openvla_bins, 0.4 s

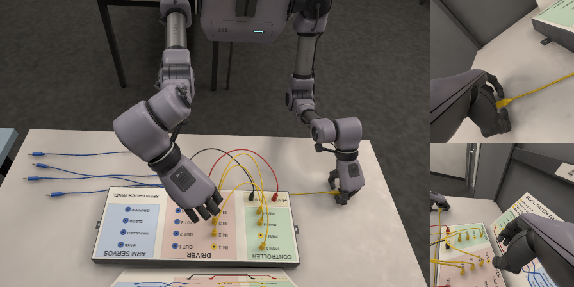R -23 117 644, 13 48 86, 71 57 -43, 32, tips 14 24 125, 23 70 126, 5 70 126, -13 70 122, -33 71 109. L 390 164 956, -4 61 79, -25 -77 58, 12, tips 16 -27 108, 23 -65 109, 5 -44 74, -11 -40 66, -27 -38 59. Base. Camera 839, 4 -61 -79

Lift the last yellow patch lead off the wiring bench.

128 128 128 128 128 128 84 128 128 128 128 128 128 128 128 128 128 128 128 128 128 128 128 128 128 128 128 128 10 128 123 128 128 133 128 128 128 128 128 128 128 128 128 128 128 128 128
